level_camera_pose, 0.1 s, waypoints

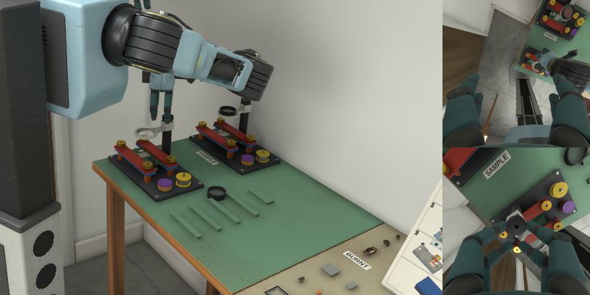R -115 606 1379, 0 100 0, 3 0 -100, 26, tips 18 -20 131, 19 22 132, -19 11 129, -19 -14 129. L -232 321 1450, 0 100 0, 86 0 -50, 112, tips 19 66 131, 19 -66 131, -19 -66 131, -19 66 131. Base. Camera 759, 4 45 89, 100 -8 0
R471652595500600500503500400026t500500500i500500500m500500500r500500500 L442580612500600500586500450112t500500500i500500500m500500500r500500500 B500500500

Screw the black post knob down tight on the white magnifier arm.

R474652599500600500411500454011t501503499i499492497m500502501r500498500
